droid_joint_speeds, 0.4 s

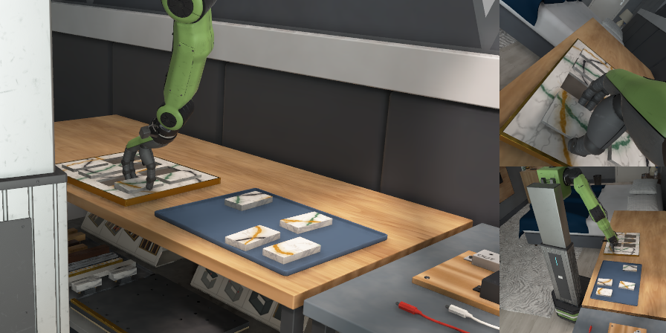R joints -54 42 83 14 32, 126 -412 36, 9 -4 -100, 98 19 8, 55, tips 14 14 124, 23 84 126, 6 84 126, -10 43 56. Torso joints 904. Base. Camera -1331 281 518, 79 -55 -26, -56 -83 5

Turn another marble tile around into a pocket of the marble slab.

[0.01, 0.03, 0.05, -0.05, 0.03, 0.30, 0.004, -0.013, 0.000, 0.000, 0.010, 0.000, 0.000, 0.010, -0.001, 0.000, -0.003, 0.012, 0.000, 0.000, 0.000, 0.000]
